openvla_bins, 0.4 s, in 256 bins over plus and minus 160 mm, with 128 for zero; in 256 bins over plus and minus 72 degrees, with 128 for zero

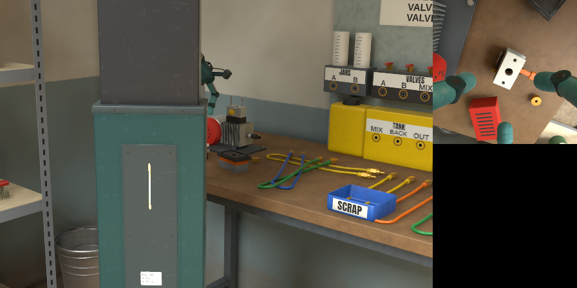R -52 -95 1872, 2 97 25, -74 18 -64, 68, tips 0 -43 152, 37 21 152, -36 21 152. Base. Camera 505, 1 -97 -24

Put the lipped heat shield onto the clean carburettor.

121 177 133 128 121 129 117 128 128 128 128 128 128 128 128 128 128 128 128
